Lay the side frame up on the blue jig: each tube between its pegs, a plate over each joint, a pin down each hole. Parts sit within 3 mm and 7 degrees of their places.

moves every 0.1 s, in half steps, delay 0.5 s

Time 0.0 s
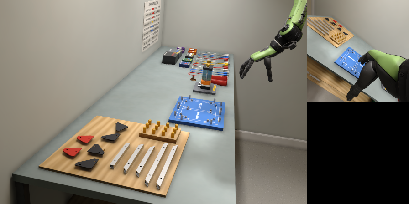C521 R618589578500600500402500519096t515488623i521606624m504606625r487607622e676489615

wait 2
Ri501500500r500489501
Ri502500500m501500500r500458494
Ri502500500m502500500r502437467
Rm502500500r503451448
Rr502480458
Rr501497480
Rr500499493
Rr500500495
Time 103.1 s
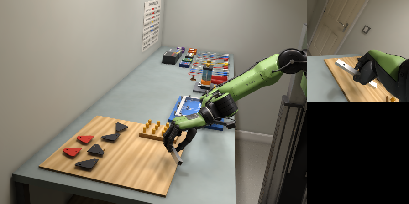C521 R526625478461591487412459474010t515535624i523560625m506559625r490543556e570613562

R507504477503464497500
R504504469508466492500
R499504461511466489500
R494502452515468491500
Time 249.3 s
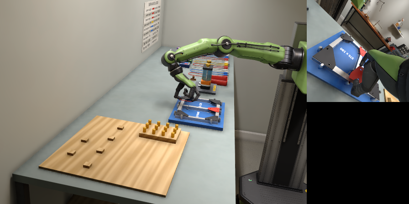C521 R549634609495598482596499472030t516516607i516579609m506544565r490542558e592571643

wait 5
R501508498497498503500
R500516496494496504500
R500522496494498504500
R501520498497500503500
R500516500
R500508500499500502500
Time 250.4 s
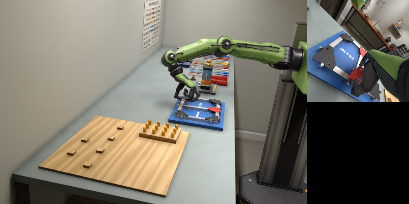C521 R549633609495598482596499472030t516516607i516579609m506544565r490542558e592571643

Rt501504499i500495499
R499504502
hold
hold
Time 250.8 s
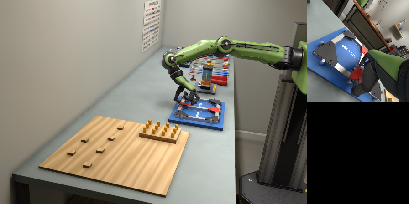C521 R549637608493597478596501474030t516516607i516579609m506544565r490542558e592571644

R500500500t500502500i500497500
R500494500500500500500t499500500i500499500
R500486500499500497500t500498500i500502502
R500478500t499497502i499503505
R500470500501500498500t499496504i499502503m500499503r500499502
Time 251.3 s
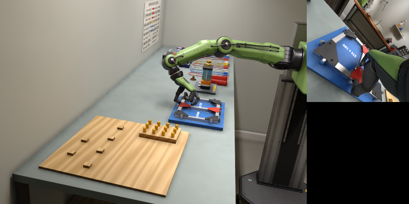C521 R549638608493597478597501474030t516516607i516579608m506544565r490542558e592571644

R500466500501500498500m500499505r500499505
R500460500502500496500t500499501m500500506r500499505
R500460500m500500505r500499505
R500474500
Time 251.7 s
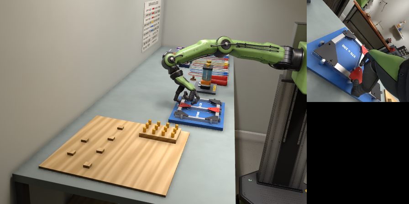C521 R549636608494597477597500474032t516515607i516580609m506544565r490542558e592571644

R502490501500498500500m500500502
Rr500500501
Rm500500501
hold
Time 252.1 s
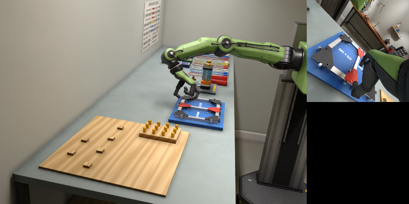C521 R549629608496597478597498474035t515512611i515581612m506544571r490541563e592570643

Rt501498503i501503504m500500504
Rt502492510i502511511m499505523
Rt501484512i504519512m498528543
Rt501481509i505517508m498552543
Rt500485503i506511502m499551525
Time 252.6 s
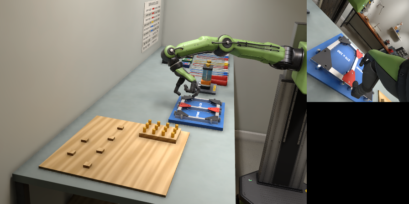C521 R549627608496597478597498475035t515512611i515581612m506544574r490540566e592569643

Rt500493500i505505500m503535507
Rt498497499m502516500
hold
hold
